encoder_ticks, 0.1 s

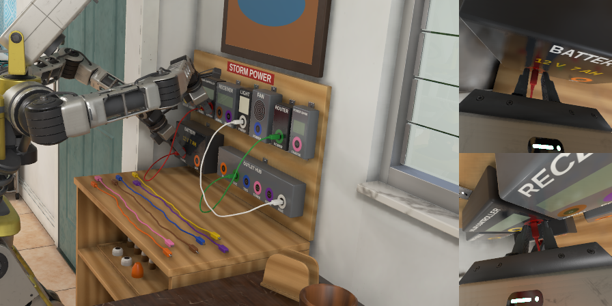R joints 101 -1 -93 57 -105 51 -102, 650 110 269, 65 37 -66, -1 -87 -50, 25. L joints 102 40 -122 90 -122 43 -109, 622 225 91, 65 0 -76, -1 -100 0, 25. Torso joints 376. Base. Camera -329 -1587 665, 52 81 -27, 85 -52 7
3203,2039,985,2692,856,2633,885,25,3204,2500,656,3069,657,2536,806,25,376,0,0,2048

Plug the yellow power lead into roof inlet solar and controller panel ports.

3212,2058,982,2732,846,2638,912,25,3214,2518,657,3101,642,2547,821,25,377,0,0,2048
